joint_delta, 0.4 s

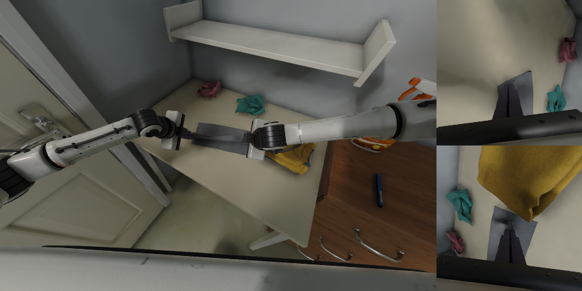R joints 92 30 -117 109 -139 59 16, 549 -98 834, 60 8 -80, -80 13 -59, 2. L joints 55 45 -70 106 44 -59 140, 567 143 835, 55 -26 -80, 80 -13 59, 2. Torso joints 348. Base. Head 3 52. Camera 145 4 1310, 62 3 -78, 5 -100 0

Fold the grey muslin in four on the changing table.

R519494511465632481421503 L538464500446589433461502 B500500500 E500500
